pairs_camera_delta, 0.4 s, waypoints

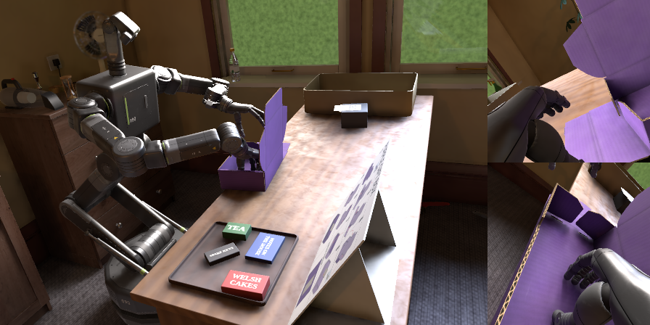R 21 47 1399, 13 89 43, 53 -43 73, 47, tips 15 15 124, 21 77 125, 4 78 125, -12 78 122, -28 80 109. L 39 -137 1614, 46 88 8, -82 39 42, 89, tips 15 5 124, 21 -98 126, 4 -99 125, -12 -99 121, -28 -98 106. Base. Camera 1446, -12 -89 -43

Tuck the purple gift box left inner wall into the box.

R: position x=+0 y=+13 z=+6 rotation rx=-0.2 ry=-0.4 rz=+0.3 grip=-3 thumb thumb_x=-1 thumb_y=+5 thumb_z=+0 index index_x=+0 index_y=+3 index_z=+1 middle middle_x=+0 middle_y=+1 middle_z=+0 ring ring_x=+0 ring_y=+0 ring_z=+0 little little_x=+0 little_y=+0 little_z=+0 | L: position x=-31 y=+13 z=+35 rotation rx=-4.1 ry=+5.1 rz=-15.8 thumb thumb_x=+1 thumb_y=+0 thumb_z=+0 index index_x=+0 index_y=+0 index_z=+0 ring ring_x=+0 ring_y=+1 ring_z=+0 little little_x=+0 little_y=-1 little_z=+0 | base forward=+0 left=+0 turn_left=+0.0
